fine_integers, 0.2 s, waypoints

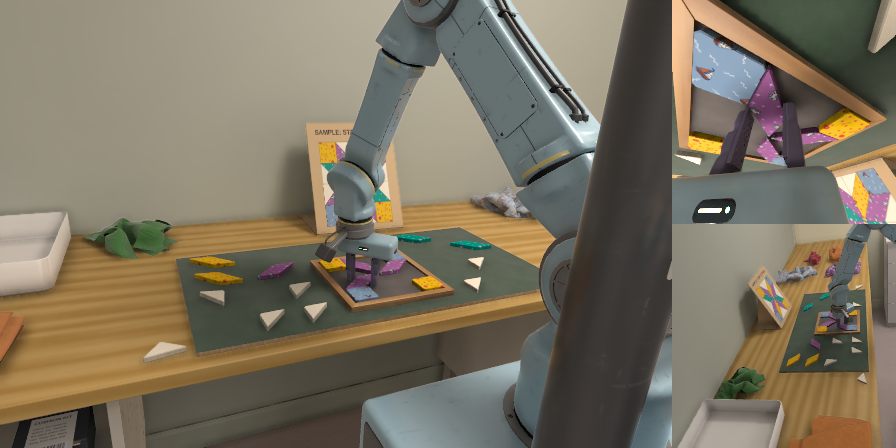R 515 69 33, 7 -7 -100, 71 71 0, 35. Base. Camera -214 424 405, 87 -37 -32, -38 -92 4
51462,6896,3312,11701,28168,-579,3508,0,0,0

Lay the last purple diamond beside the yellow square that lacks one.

51548,6947,4412,11697,28161,-571,3909,1,15,0
